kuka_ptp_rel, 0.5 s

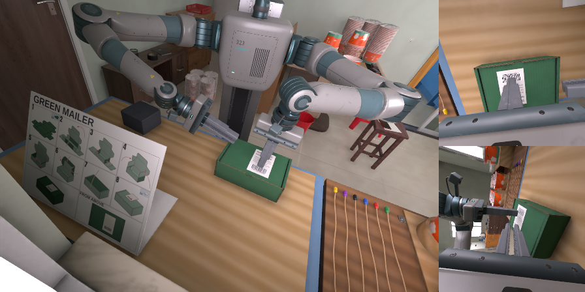R joints 101 48 -121 121 14 8 -22, 542 -17 160, 15 93 -34, -5 -34 -94, 10. L joints 90 30 -86 103 -87 91 59, 583 93 111, -2 -7 -100, -26 -96 7, 0. Torso joints 605. Base. Camera 1070 -40 585, -74 -3 -67, -15 98 13

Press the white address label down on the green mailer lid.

R: PTP_REL {A1 -0.25, A2 -0.04, A3 0.06, A4 -0.20, A5 -0.04, A6 0.09, A7 -0.09}
L: PTP_REL {A1 -0.24, A2 -0.07, A3 -1.21, A4 -0.44, A5 -0.45, A6 -1.22, A7 -0.43}
SET_torso({t1 1.2})
